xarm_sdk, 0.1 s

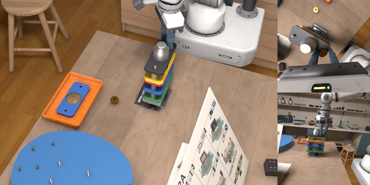R 456 -51 194, 0 0 -100, -83 -56 -1, 33. Camera 1325 142 1011, -61 -19 -76, -32 95 2
arm.set_servo_cartesian([456.3, -50.9, 194.4, -179.7, 0.1, -56.1])
arm.set_gripper_position(256)

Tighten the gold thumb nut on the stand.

arm.set_servo_cartesian([456.3, -51.5, 194.3, -179.7, 0.0, -27.6])
